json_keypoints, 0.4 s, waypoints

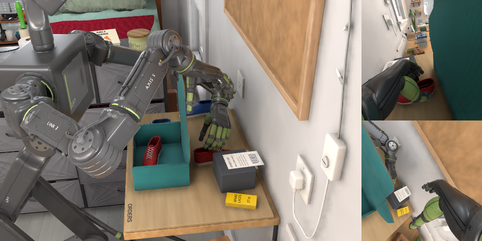R 515 -122 337, 14 -4 -99, 74 67 8, 96, tips 15 -12 123, 21 106 124, 4 106 125, -13 107 122, -28 104 102. L 493 54 89, -42 -33 -84, -36 92 -18, 55, tips 15 -12 125, 21 -81 126, 4 -82 125, -12 -82 121, -28 -84 109. Base. Camera 574 -1062 836, -12 85 -51, 99 12 -4
{"right": {"points": [498.7, -118.0, 455.6, 472.1, -161.0, 332.2, 558.0, -83.6, 341.3], "thumb": [15.0, -12.1, 123.1], "index": [21.1, 105.7, 124.2], "middle": [4.0, 106.4, 125.3], "ring": [-12.5, 106.7, 121.6], "little": [-28.2, 104.4, 102.2]}, "left": {"points": [543.9, 94.1, 189.9, 479.9, 88.6, 81.9, 506.9, 20.1, 95.3], "thumb": [14.8, -11.7, 124.5], "index": [20.6, -81.5, 125.6], "middle": [4.3, -81.6, 125.0], "ring": [-12.1, -81.6, 121.3], "little": [-27.7, -83.8, 109.1]}, "base": [0.0, 0.0, 0.000]}

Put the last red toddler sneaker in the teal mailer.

{"right": {"points": [498.7, -117.8, 455.6, 472.0, -160.8, 332.3, 557.9, -83.4, 341.3], "thumb": [14.9, -12.0, 123.1], "index": [21.1, 105.6, 124.3], "ring": [-12.6, 106.7, 121.6], "little": [-28.2, 104.3, 102.2]}, "left": {"points": [545.2, 90.1, 153.7, 481.3, 84.7, 45.6, 508.4, 16.1, 59.0], "thumb": [14.6, -11.8, 124.5], "index": [20.5, -81.6, 125.6], "ring": [-12.1, -81.7, 121.4], "little": [-27.7, -84.0, 109.1]}, "base": [-0.1, -0.1, 0.000]}
